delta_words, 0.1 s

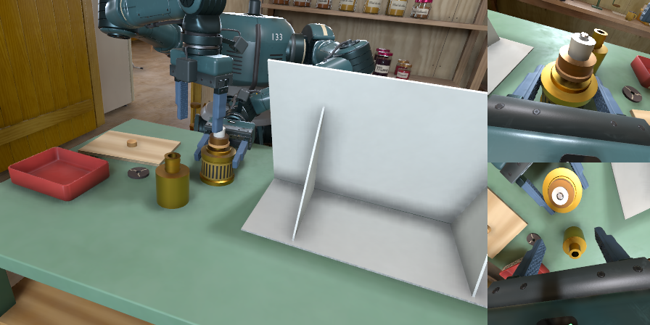R -66 213 593, 0 100 0, 80 0 -60, 81. L -30 312 633, -24 25 -94, -97 0 25, 74. Base. Camera 364, 4 45 89, 100 -9 0

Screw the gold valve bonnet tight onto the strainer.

R left 23 down 6 near 31 ccw 9 L up 1 tipaway 0 close 11
